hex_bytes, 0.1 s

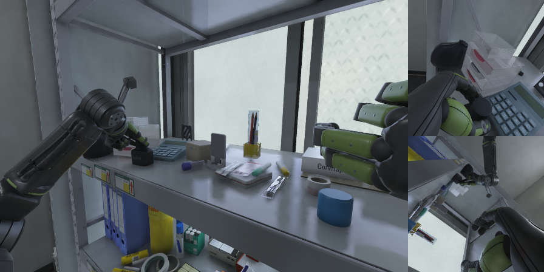R 172 28 183, 26 -9 96, -97 0 26, 54, tips 15 12 125, 24 81 126, 6 82 125, -10 40 66, -21 39 60. L -209 99 577, 43 59 68, 84 0 -54, 30, tips 15 -21 124, 24 -66 126, 7 -66 125, -9 -40 58, -21 -40 53. Camera 1494, 0 14 99, 100 0 0

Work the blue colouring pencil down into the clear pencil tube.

8008008008008008006FF8008008008008008008008008008008008008008008008678067B57FF7FF814D618008008008008008008008008007FA7F67F37FC7F57F3
